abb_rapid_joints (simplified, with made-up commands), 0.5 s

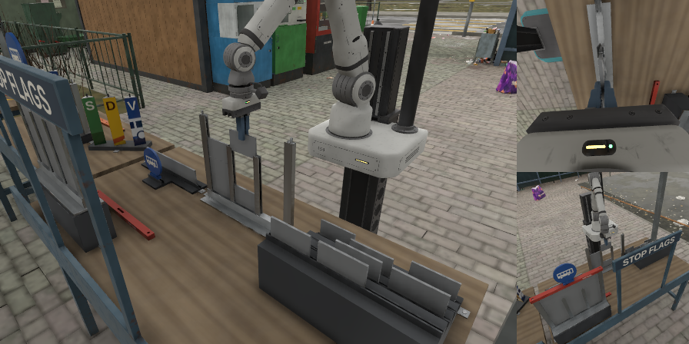R joints 19 15 121 0 45 72, 463 -137 1040, 0 0 -100, 100 -1 0, 5. Torso joints 553. Base. Camera 1111 521 1415, -64 -60 -48, -67 74 -3
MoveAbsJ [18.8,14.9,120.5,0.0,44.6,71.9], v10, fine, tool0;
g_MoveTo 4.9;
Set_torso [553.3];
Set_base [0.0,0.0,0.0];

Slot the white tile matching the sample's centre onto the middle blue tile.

MoveAbsJ [18.9,25.7,124.3,-0.1,30.0,72.0], v200, fine, tool0;
g_MoveTo 0.0;
Set_base [0.1,0.1,0.0];
